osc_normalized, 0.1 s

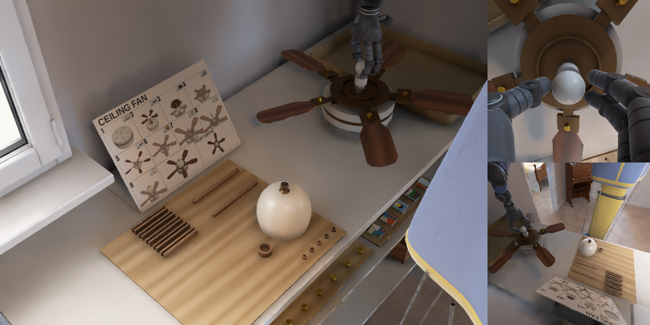R 865 -400 1012, -1 -1 -100, -97 25 1, 46, tips 0 -35 177, 15 34 179, -15 33 179. Base. Camera -250 747 1996, 64 -39 -66, -55 -84 -3

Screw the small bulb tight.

[0.000, 0.003, -0.002, -0.005, -0.011, 0.305, 0.39, 0.000, 0.000, 0.000, 0.000, 0.000, 0.000, 0.000, 0.000, 0.000, 0.000, 0.000, 0.000]
